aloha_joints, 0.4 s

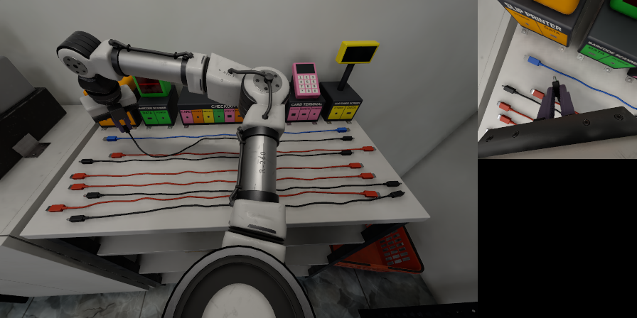R joints 14 108 -80 96 98 -85 45, 687 346 82, 21 19 -96, 64 -76 -1, 11. Torso joints 625. Base. Head 0 49. Camera 248 0 429, 66 0 -75, 0 -100 0
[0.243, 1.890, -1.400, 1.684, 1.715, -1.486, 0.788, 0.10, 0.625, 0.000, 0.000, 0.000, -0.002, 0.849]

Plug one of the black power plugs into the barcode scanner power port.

[0.291, 1.888, -1.399, 1.723, 1.663, -1.549, 1.082, 0.00, 0.625, 0.000, 0.000, 0.001, -0.002, 0.846]
